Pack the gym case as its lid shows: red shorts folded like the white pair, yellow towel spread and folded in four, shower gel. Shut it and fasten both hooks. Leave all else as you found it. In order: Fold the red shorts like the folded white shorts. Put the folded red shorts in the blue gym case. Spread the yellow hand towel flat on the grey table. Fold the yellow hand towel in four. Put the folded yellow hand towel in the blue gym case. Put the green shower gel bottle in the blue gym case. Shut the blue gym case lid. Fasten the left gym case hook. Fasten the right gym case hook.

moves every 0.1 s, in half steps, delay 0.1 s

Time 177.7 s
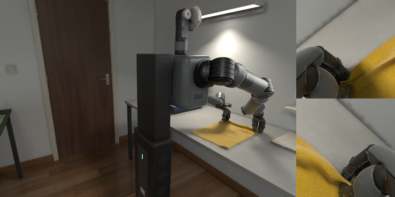C515 R696637542490599493580512558002t518543620i525560623m506562623r486562621e641544461 L659640588491599493420489441002t518456619i525438623m506438623r486437621e558560578

R494510496r500497500 L494508496498500504500i499514496
R494510496498500502500i499485495m500494498 L494510498498500504500r500502500
R494510496t502519491 L496510498498500504500t503482491i499515495m500507498
R496510496498500504500t502520491m500493498r500499500 Lr500502500
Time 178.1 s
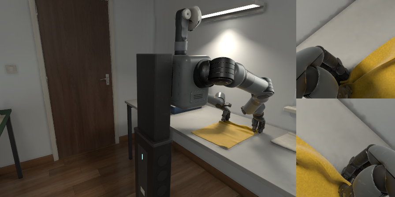C515 R695637541489599493580513559001t518543620i525560623m506562623r486558621e641544460 L658640587490599492421487441001t518456619i525438623m506438623r486440621e558560578

Ri499484495r500499500 Li499515495
R496512498 Lt503481491
Rt502521489m500492497r500499500
Ri499483494r500498500 L496512498i499516495m500507498r500501500
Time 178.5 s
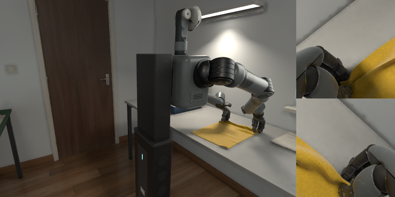C515 R695637541488599493580514558001t518543621i525559624m506561624r487556621e641544460 L658639587489599492421487441001t518456620i525439624m506439624r486442621e558560578

Rt503522489
Lt503480490
Rm500492497 Li499516494m500508497r500501500
Rt503523489 Lt503479490
Li499517494
R492502495498500500500r500499500 L494502498
R487484493498498498500i499482493m500491496 L488484495500502502500r500501500
R483468489500498494500 L485466493502502498500t503478489m500509496
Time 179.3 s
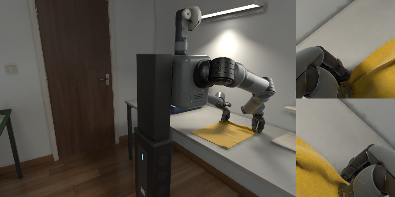C515 R694635541489599492580514559001t518543621i525559624m506561624r487555621e643542458 L657638587489599492421486441000t518456620i525439624m506439624r487443621e556559580

R477458484503500492500 L481456486504502494500
R473456482504500494500 L477458482506500495500i499518493
R473458482504500494500 L477460484506500495500
R475462484507500493500e516470457 L477462484505502492500
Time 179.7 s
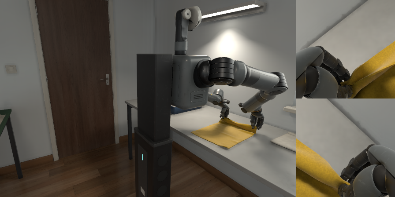C515 R689627537494600494580508559001t518543621i525559624m506561624r487555621e647537450 L653630584493600496420492441000t518456620i525439624m506439624r487444621e551558584

R473466484507500493500 L475466484505502492500
R471466482507500493500t503524488 L473466482507500493500
R470466477507500493500 L471466482507500493500
R470466477507500493500 L474464480507502491500e469488515
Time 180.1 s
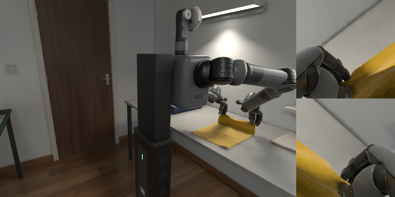C515 R683619533501600500581499559001t518543621i525560624m506561624r487555621e650531437 L647621580500600501419500441000t518456620i525439624m506439624r487444621e541556588

R472466480507500493500 L474466480507500491500e471486514
R471466482505500490500 L473468482505500492500
R471466482505500490500 L473468482505502492500
R472468480507500493500 L471468482507502491500
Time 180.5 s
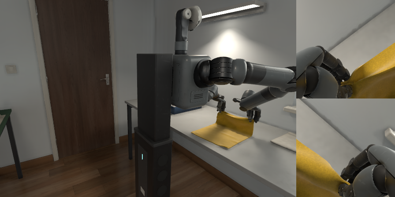C515 R676611529509599505580490559001t518543621i525560625m506561624r487555621e651528429 L642614576507600505419509442000t518455620i525439625m506439624r487444621e534554591

R470470477507500493500 L470468479507500491500r500501500
R468472475507500491500m500490496 L468472477507500491500
R466474475507500489500r500499500e497492468 L468474477507500491500
R464476477507502489500e496494472 L468476477509500491500
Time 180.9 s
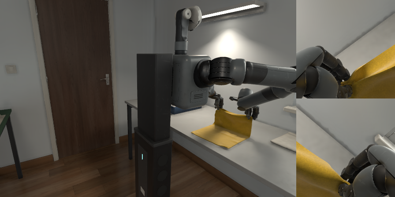C515 R671605525515598510580482558001t518544621i525560625m506561625r487555621e650527422 L636608572514599510420517443000t518455620i525439625m506439624r487445621e529554592

R464476477507502489500e496496476 L468476477509502489500
R466478475507500491500 L466478477507502489500
R466478475507500491500 L466478477507500489500
R464484475507500489500 L466482475509500489500
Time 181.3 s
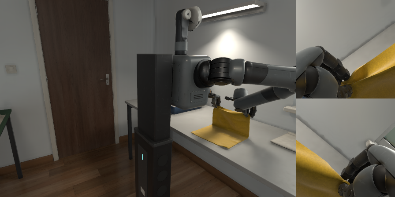C515 R663600519523596515578472556000t518544621i525560625m506561625r487554621e649526416 L629602567522596516421528445000t518455620i525438625m506439624r487445621e522553593

R464494475507500489500 L464494475509500489500e476500498
R462506473507500489500i498481492 L464506475509502489500
R462514473509502489500 L464514475509502489500
R462518473509502489500 L462518475507500489500
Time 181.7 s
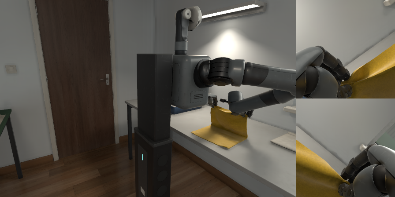C515 R655599514532593521575462554000t518544621i525560625m506561625r487554621e648529411 L622601562531592522424538448000t518455620i525438625m506439624r487445621e517554592

R462520473507500489500e493528493 L462518475507500489500
R462518473507500489500e495522494 L462518475509500489500
R462518475509500489500e492528495 L464518475509500489500
R462522475509500489500e492532497 L466522475507502491500
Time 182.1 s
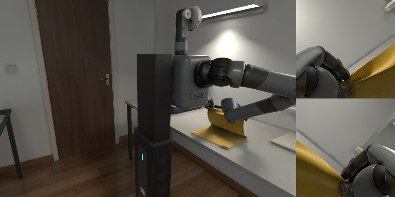C515 R647603508540588527572452551000t518544621i525560625m506562625r487554621e646535409 L613605556539588528428548450000t518455620i525438625m506439624r487445621e511558590

R466528477507500491500 L468528477505502490500
R470532479505502490500 L469532481505500490500
R470534479505502492500 L471534482507500493500
R470534479507500493500 L471534482507502493500
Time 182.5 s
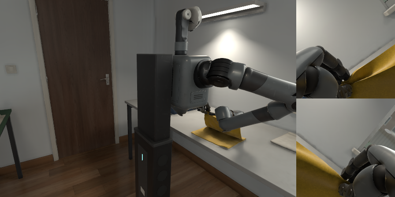C515 R640609503546583531568444547000t518544621i525560625m506562625r487554621e644542408 L607610551546583531431555453000t518454620i525438625m506439624r487445621e506562587

R470534477507500491500 L470532479505502490500e491510489
R470534477505500490500 L470532479505502490500
R468534479505500492500 L469532481507502493500
R470534479505500492500e487534509 L469534481507500493500
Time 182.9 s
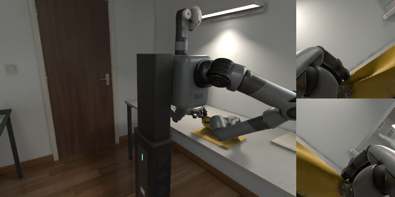C515 R632617498552578535564437544000t518545621i525560625m506562625r487554621e640552409 L599618547552578535435563458000t518454620i525438625m506439624r487445621e503565583

R470532477505500492500e487532511 L472532480505500492500
R470532479505500492500e480536500 L471532482504502494500
R470532479504500494500e469542487 L469532481504502494500
R470532477504500494500e469540485 L470530479504500494500
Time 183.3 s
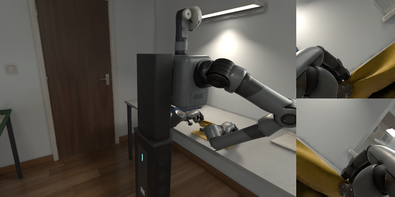C515 R627623494556574537561433542000t518545620i525561625m506562625r487554621e638558410 L594624543556574537437567460000t518454620i525438625m506439624r487445621e502569580

R470532477504500494500e469538489 L470530479502500494500
R475524484502500494500e475528490 L477524484502502494500
R489512491 L491512493
R498504498500500500500
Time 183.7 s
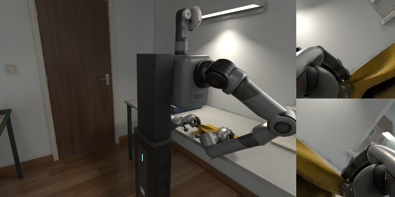C515 R621629490559571539558429541000t518545620i525561625m506562625r487554621e631566407 L588630539559571538440571462000t518454620i525438625m506439624r487445621e501572577

hold
hold
hold
R496508500504502496500 L496510498502498496500
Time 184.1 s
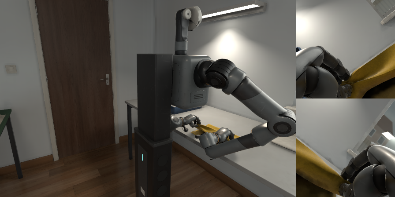C515 R621629490559571539558429540000t518545620i525561625m506562625r487554621e631566407 L588630539559571538440570462000t518454620i525438625m506439624r487445621e501572577

R490516497506502495500e478524498 L494520496505498492500
R488520495507500493500e475526492 L492522495505500492500
R491518493504500494500t502519491i498482493m500490496e478522494 L492518495505500492500t502482492i499518494m500508497
R494508498t501513495i499485495m500492497e488512497 Lt502486494i499515494m500507497
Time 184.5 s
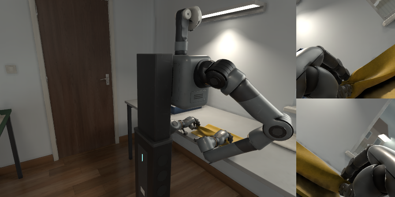C515 R620632490562567542555425537000t518545620i525561625m506562625r487554621e627570406 L587633538562567540444574464000t518454620i525438625m506439624r487445621e501575574

R500500500t501510496i499487496m500493497 L500500500t502488495i499514495m500507498
R504496502t500505498i499490496m500494497r500502500 L504496502t501494497i499511496m500505498r500498500
R504496502t499496501i500496498m500497498r500505500 L504494502t500505501i500505498m500502499r500495500
R502496502t499487502i500503499m500502499r499508500 L502494502t499515503i500499499m500498499r499491500
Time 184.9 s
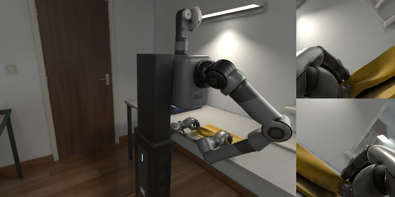C515 R619632490562566542555425537002t518542621i525560625m506561625r487556621e626571406 L587633538563566541445575464001t518456620i525438625m506439625r487443621e501575574

R502494500t499488503i500501500m500500499 L502496500i500500499m500499500r499494500
R502494500t499484502i501508500m500506500r499509500 L502496500t499517502i501494500m500493500r499492500
R502494502t500493501i500503500m500502500r500504500 L504494502t500507501i500497500m500497500r500497500
R504496502t500492500i501507500m500507500r499508500 Lt500508500i501493500m500493500r499493500
